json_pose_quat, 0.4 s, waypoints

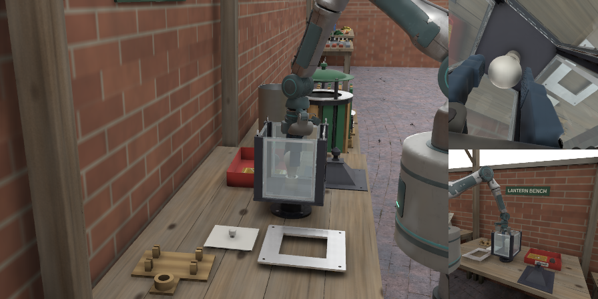R 495 -224 182, 1 0 -100, -44 90 -1, 66. Base. Camera 169 1272 684, 34 -90 -29, -94 -35 -1
{"arm": {"position": [0.495, -0.224, 0.182], "rotation": [0.006, -0.224, 0.975, -0.003], "gripper": 0.066}, "base": [0.000, 0.000, 0.000]}

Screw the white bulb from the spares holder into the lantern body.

{"arm": {"position": [0.478, -0.247, 0.181], "rotation": [0.003, -0.657, 0.754, 0.000]}}
